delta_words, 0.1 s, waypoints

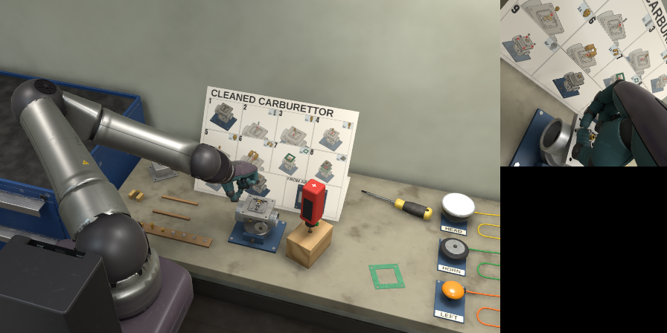R -25 974 1019, 24 97 -5, 39 -5 92, 0, tips 18 37 106, 19 53 108, 6 43 68, -10 41 61, -22 40 55. Base. Camera 1097, 0 65 76, 100 0 0

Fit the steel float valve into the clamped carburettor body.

R right 48 up 3 near 3 cw 5t500502499i500499499m500500500r500499501l500500500 B500500500
